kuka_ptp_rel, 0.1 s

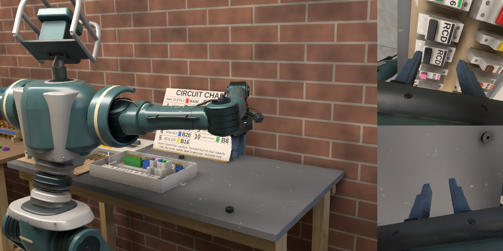R joints 117 83 -112 109 -86 94 -65, 381 -427 144, 0 0 -100, -100 0 0, 30. L joints 91 98 -90 118 -89 91 -70, 312 453 108, -1 -1 -100, 100 -1 -1, 58. Torso joints 406. Base. Camera -846 -1101 569, 79 57 -23, 57 -82 -3

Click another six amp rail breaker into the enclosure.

R: PTP_REL {A1 0.12, A2 -0.01, A3 0.09, A4 -0.02, A5 0.08, A6 0.19, A7 0.01}
L: PTP_REL {A1 0.31, A2 1.08, A3 -0.14, A4 -3.88, A5 -0.14, A6 0.19, A7 -4.96}
SET_torso({t1 -1.2})
